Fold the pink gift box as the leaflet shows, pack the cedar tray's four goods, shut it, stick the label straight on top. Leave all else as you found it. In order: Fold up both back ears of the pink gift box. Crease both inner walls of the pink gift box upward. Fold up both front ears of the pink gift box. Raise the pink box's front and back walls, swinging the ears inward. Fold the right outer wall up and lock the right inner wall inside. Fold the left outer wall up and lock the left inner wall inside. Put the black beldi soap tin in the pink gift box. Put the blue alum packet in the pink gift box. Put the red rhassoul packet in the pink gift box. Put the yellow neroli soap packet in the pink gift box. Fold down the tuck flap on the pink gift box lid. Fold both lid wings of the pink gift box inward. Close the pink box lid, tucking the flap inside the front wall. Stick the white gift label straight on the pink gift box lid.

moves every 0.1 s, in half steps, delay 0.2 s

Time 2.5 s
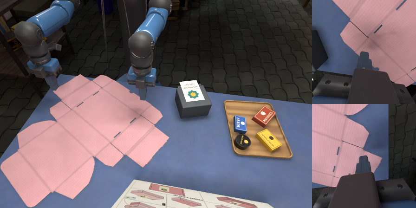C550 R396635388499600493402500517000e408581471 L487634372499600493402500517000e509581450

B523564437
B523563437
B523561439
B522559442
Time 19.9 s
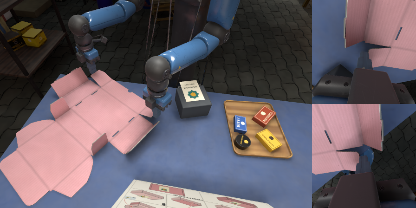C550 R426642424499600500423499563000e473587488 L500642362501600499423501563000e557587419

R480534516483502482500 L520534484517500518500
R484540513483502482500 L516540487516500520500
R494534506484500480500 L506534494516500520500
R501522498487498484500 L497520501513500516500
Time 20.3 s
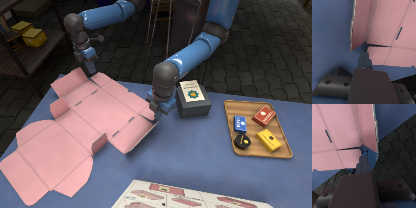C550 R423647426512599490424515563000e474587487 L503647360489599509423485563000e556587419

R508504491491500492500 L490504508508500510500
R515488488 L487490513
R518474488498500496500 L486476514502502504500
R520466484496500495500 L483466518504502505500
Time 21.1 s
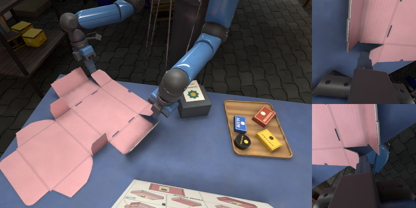C550 R428642422523595480426531560000e474587487 L498642364476595519426470560000e556587419

R552484458508500510500 L449484545492500490500
R553502456509500511500 L446500546491500489500
R549520458508500510500 L449518541491500492500
R544534462506500506500 L457534536494500494500
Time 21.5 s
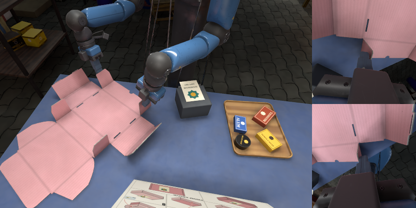C550 R439638412518597485425523562000e472587487 L487638373483597514425478562000e556587417

R533544472504500505500 L467544528496500495500
R522548481504500505500 L476546518496500495500
R514538490502500504500 L488538511498500496500
R505526496 L494526506
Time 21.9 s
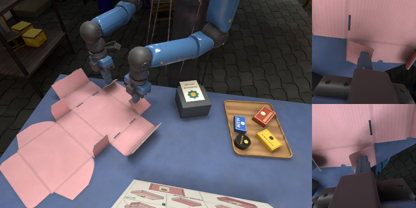C550 R448646405512599490424515563000e470587485 L478646380488599509424485563000e553587415

R501506498 L499506502
R499486502 L504490498
R490468508 L510470492
R483456515 L517456485
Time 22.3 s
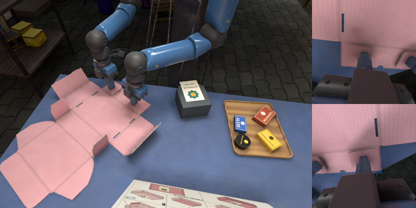C550 R449650404510599491423514563000e470587485 L477649381489599509423486563000e553588415

R472454525 L528454475
R461460534 L540458469
R450474544 L552474458
R445488547 L555488453
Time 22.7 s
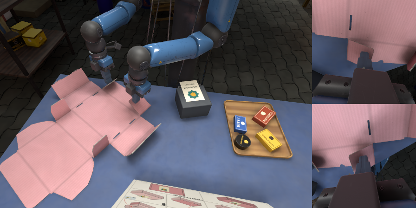C550 R444640408511599490423514563000e471587487 L482640377489599509423486563000e555587416

R465494535499500504500 L534490463498500496500
R492494519496502509500 L506484473494500494500
R508492517490502519500 L486474467491500489500
R513484523484502528500 L473466454488500485500
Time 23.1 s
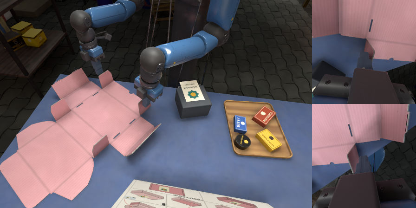C550 R435637416509599489423513563000e474587490 L491637368490599508423488563000e555587416

R520478532480502534500 L458468444493500486500
R522478532476504537540 L444474436498500489540
R526484519471504536500 L434482433500500493500
R528490504466502533500 L430488432503500495500
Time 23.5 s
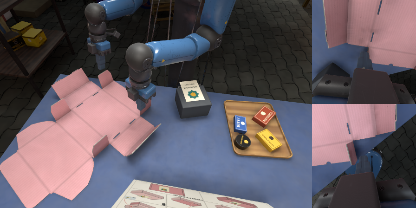C550 R439634422486596476423504563000e481582511 L483630357500600502423499563000e541586405

R528494494468500527500 L428490431505500496500
R527498489471500519500 L427490433505500496500
R519500489478500512500 L428494435507500497500
R512500493487500508500 L427498440507500497500
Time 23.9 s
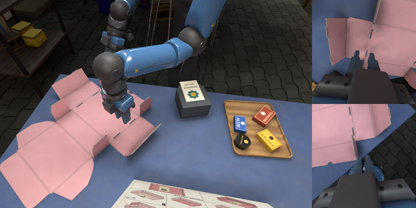C550 R445631423465582455423502564023e471574529 L468628342505600505423500563039e523579389

L433500449506500499500
R503500499 L444502458506500502500
L461502472504500501500
R502500501498500499500 L478500483502500501500
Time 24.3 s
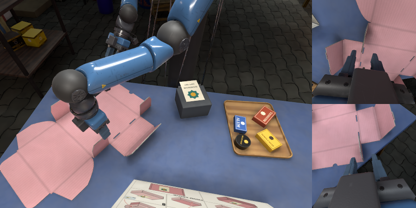C550 R447632422461576449423503563040e466573531 L452627329507599511423498563040e507565374

L490500493
hold
L500500500500500500500
hold
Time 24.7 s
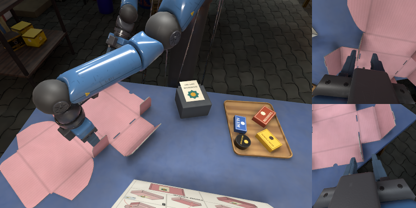C550 R447632422461576448423504563040e466573531 L448627326506599512423497563040e504560371

hold
hold
hold
R500504493 L504506498500502500500
R501512484 L508514496
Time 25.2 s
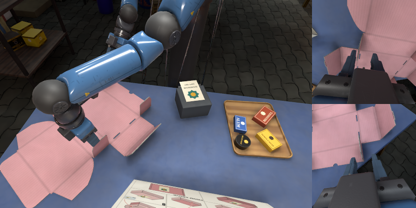C550 R447632422461576448423504563040e466573531 L448627326506599512423497563040e504560371

R500522474500502500500 L510528492
R496532466 L509540494
R486538467 L507548497
R481540471500500500460 L505546503500502500460
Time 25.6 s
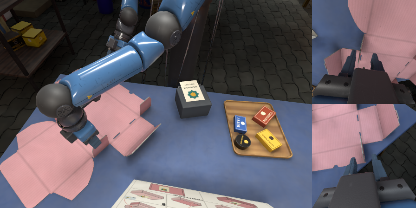C550 R447635417461576448423504564040e467577525 L450632325507599512423497564040e504559370

R484530480 L503534507
R491518489 L499520504
R496508495 L499508502
R498502499
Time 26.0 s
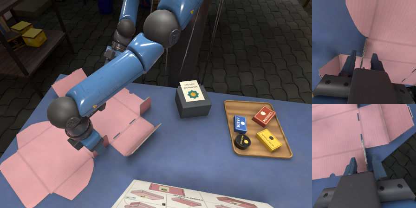C550 R444643412461576449423504564037e470579519 L450641325507599513424497565039e502557369

hold
hold
hold
R500500500503500499500 L502500501499500502500
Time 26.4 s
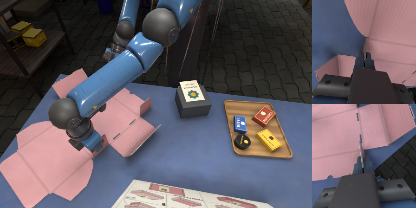C550 R443644411461576448423504564007e470580519 L450642325507599513424497564006e502557369

R497498498510500492500 L503498502494500506500
R494496494517500485500 L504496505485500512500
R492494490527502477500 L506494509479500517500
R492492487534502470500 L509492511474500521500
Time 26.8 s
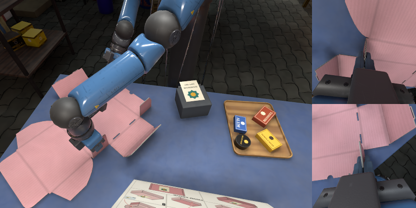C550 R443643411464580453423504564007e473581516 L451641326504600509423497564006e507564374

R488492485539500466500 L512490515470500523500
R486492481540500464500 L511490517467502524500
R484494480540502464500 L511492519466502523500
R484496480539502466500 L511494519467500521500
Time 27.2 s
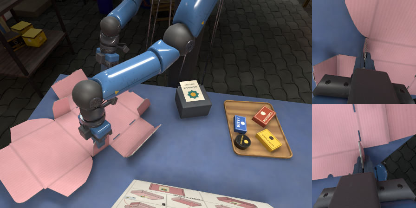C550 R441641409485596477424503565007e473586495 L453639328487598486423499564006e523579390

R485500483536502471500 L508496520472502517500
R487502484530504477500 L508498517477502513500
R491506489517504485500 L504500512487502508500
L500500507496504502500
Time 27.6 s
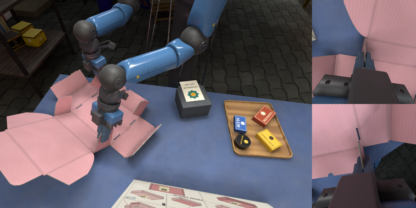C550 R438640405509599506424503565007e464587472 L455637331473588462421502562006e536585402

hold
hold
R488518485502500504505 L499504504501504498505
R477528473504498505500
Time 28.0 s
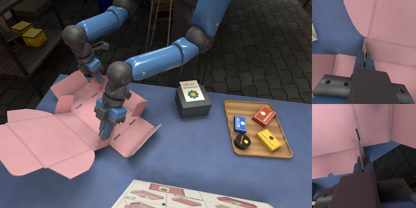C550 R438639405514598511424503565007e463587470 L455637332470586458421503561006e537586403

R473534468 L498506506498502499500
R475538469499502504505 L499506509493500500500
R474538473 L503504514480498508500
R478536476498502503500 L510504521470494513500
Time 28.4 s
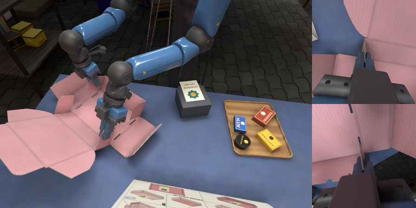C550 R433643399512598513423501564008e460585463 L456637332470585457421503561007e539586405

R479534477497502505500 L518508531476490511500
R481534478496500507500 L521516538489488505500
R486522481 L521526540501488503505
L520534542506488502500
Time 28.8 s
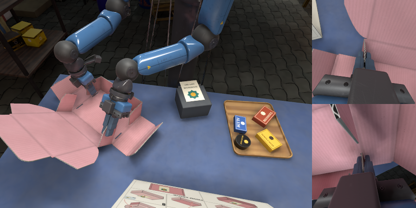C550 R429649394510599512423500564008e457583458 L458637337468573440416507554007e547587412

L518538538508492503500
L517536533508496503500
R501502496 L514530526507498504500
L511522519507500504500
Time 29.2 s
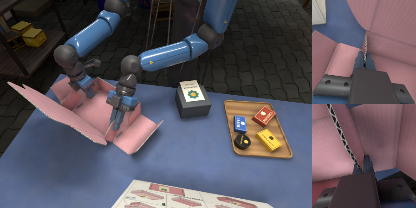C550 R427651392509599511423500563007e457583457 L463642345471573438411504546007e552588414

L504514512
hold
hold
hold
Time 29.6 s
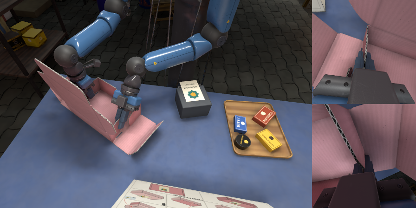C550 R427651392509599511422500563007e457583457 L465645348470574439411501545007e554588415

R500506500506502494500
R501510503511500491500 L499506502499502502500
R501510503510500492500 L499510497482500510500
R501510503508500496514 L496514495468500515500
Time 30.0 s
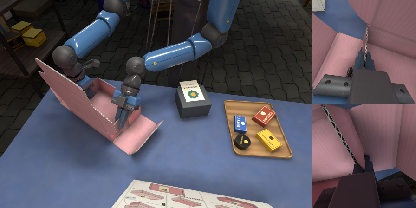C550 R427651392512598514422500563007e455582455 L465645348470573439411500545007e554587415

L497516501478500512500
R501510503 L499520502
hold
hold
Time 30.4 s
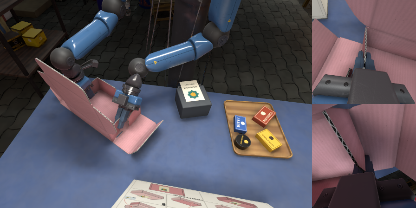C550 R427651393513598516422500562008e454582453 L464645347467565431411503546007e555587415

hold
hold
hold
hold
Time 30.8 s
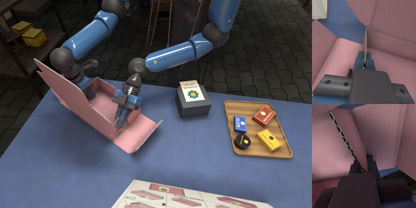C550 R427651393514598516422500563021e454582453 L464644347467564431411503545007e555587415

hold
L504522498494498508490
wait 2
L504524498
L504530501501498506500
L508536503509498501500
L508542506513498499500
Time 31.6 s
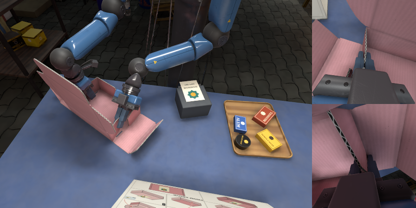C550 R427651393514598516422500563021e454582453 L464644347467564431411503545006e555587415

L507544504513500499500
L506540502
L504536498501498506500
hold
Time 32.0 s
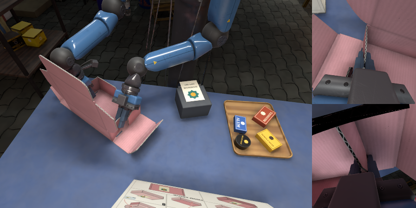C550 R427651393513598516422500563021e454582453 L465646349470572437411503546006e554587415

hold
R499500502
R499486502
R497462501
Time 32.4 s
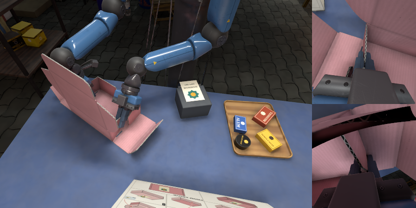C550 R427651393513598516422500563021e454582454 L465646349470573438411503546006e554588415

R496440499
R497428498
R493428500500500500531
R468444512494500506500
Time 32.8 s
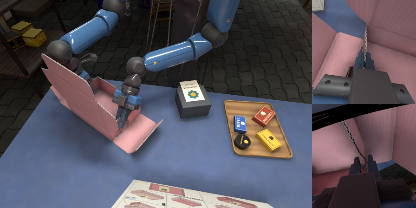C550 R427640394513598516422500563021e455582455 L465646349470573438411503546006e554587415

R442464526485500512500
R423482538480498516500
R412492543479496517500
R408498545478496519500
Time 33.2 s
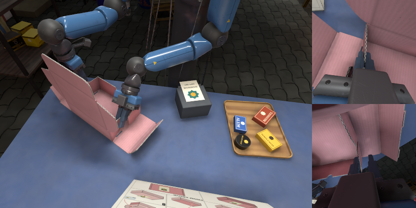C550 R419629398507599508422501563038e455584462 L465646349470573438411503546006e554587415

R407504546478498519500
R411514547482498517500
R421524544484498513500
R442542529489498509500
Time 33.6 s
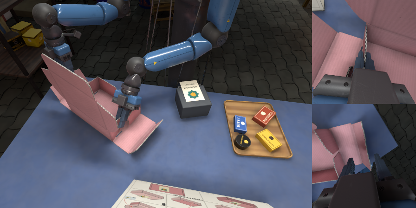C550 R399628409494599491420501561052e457586471 L465646349470573438411503546006e554587415

R467562514494500506500
R483572503498500503500
R494570498
R498554496
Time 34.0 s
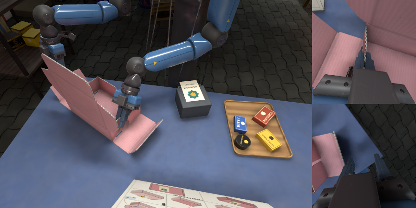C550 R389639416488598483420501560052e458587474 L465646349470573438411503546006e554587415

R501534496
R506524492
R514518486
R524504475499500502500
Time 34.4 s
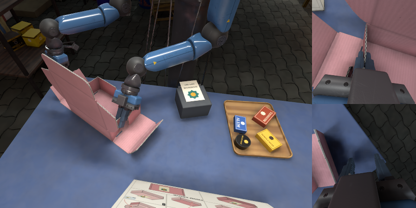C550 R389649415488598483420500560052e459587474 L465646349470573438411503546006e554587415

R533492469496500502500
R535490468494500498500
R533492472493500496500
R523496479492500494500
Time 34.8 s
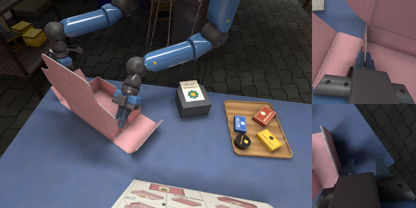C550 R395649411487597481420501560052e462587475 L465646349470573438411503546006e554587415

R513496484492500494500
R509486487487500494500
R512474486484500492500
R517468482481502492500
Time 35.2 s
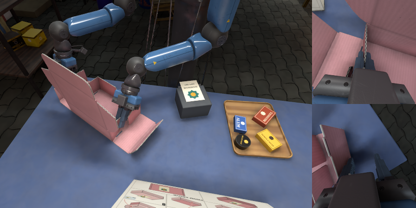C550 R400647407490596474420508559052e463587477 L465646349470573438411503546006e554587415

R522466478478502493500
R529466471477502492500
R535470468476504493500
R540476464476506496500
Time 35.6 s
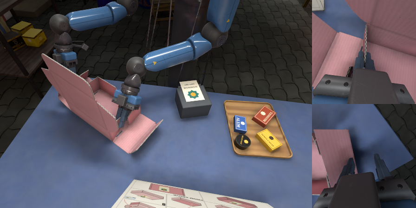C550 R404639404495591460421521558052e467587481 L465646349470573438411503546006e554587415

R545482460479504498500
R546490459483504501500
R546500459486504503500
R545508460491502503500
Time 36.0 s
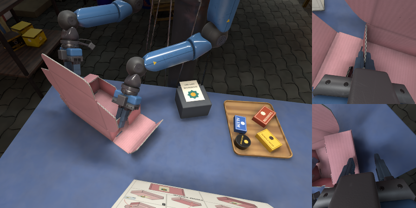C550 R414633397495583445424532556052e473587487 L465646349470573438411503546006e554587415

R541512463496502502500
R536516467504500505500
R530518472509500511500
R518526481517500521500
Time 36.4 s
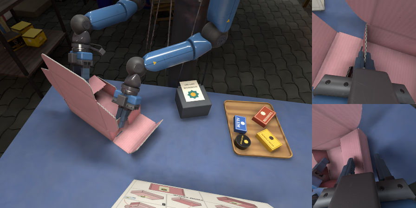C550 R424634389491580440424534556052e474587490 L465646349471573438411503546006e554587415

R503532488523500530500
R489536495523500530500
R478536500520500525467
R473534501512500515500
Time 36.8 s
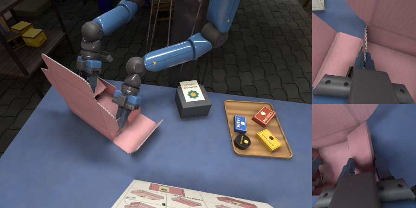C550 R427639386476584451420512559053e471587488 L465646349471573438411503546006e554587415

R474532500
R482530498
R489528498
R494522498
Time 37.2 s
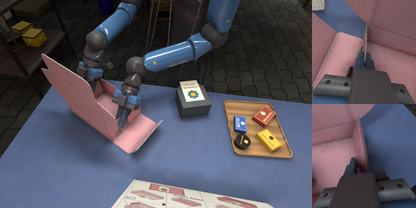C550 R423646387468584457420500560025e470587486 L465646349471573438411503545006e554587415

R494518501503500499480
hold
hold
hold
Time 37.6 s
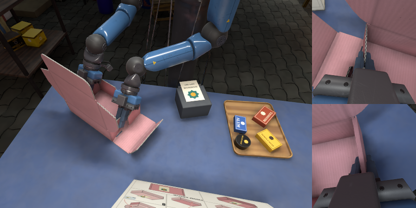C550 R422647387468585458420500560013e470587485 L465646349471573438411503545006e554587415

R497518498
R496524499
R494532501
R494536501
R493538503500502500510
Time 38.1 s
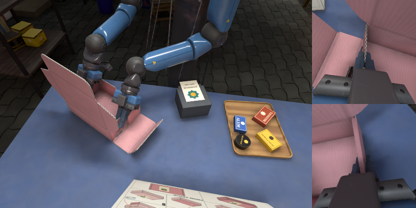C550 R422647387469585457419500559013e470587485 L465646349471573438411503545006e553587415

R493540503500502500504
hold
R495538504
hold
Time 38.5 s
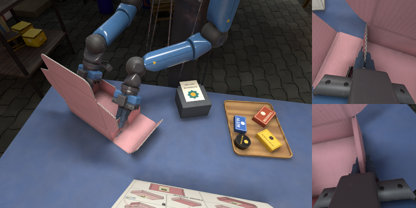C550 R422648387469585457419500559018e470587485 L465646349471573438411503545006e553587415

hold
R493530500
R492536502
R489540505
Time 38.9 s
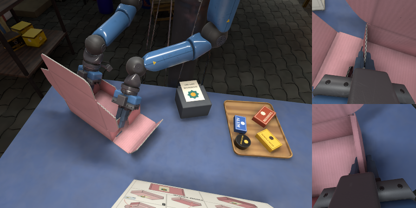C550 R423649387470586459420500559017e469587484 L465646349471573438411503545006e553587415

R488544507
R488546507
hold
hold
